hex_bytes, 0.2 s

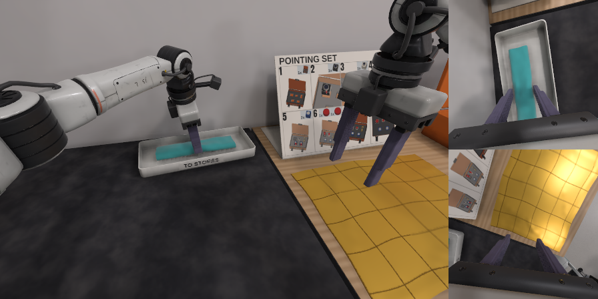R 251 276 324, 0 100 0, 42 0 -91, 70. L -88 378 560, 8 97 24, 29 21 -93, 56. Base. Camera 418, 0 59 81, 100 0 0

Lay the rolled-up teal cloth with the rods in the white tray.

80080080080080080073381383664D7EC7EC803906800800800
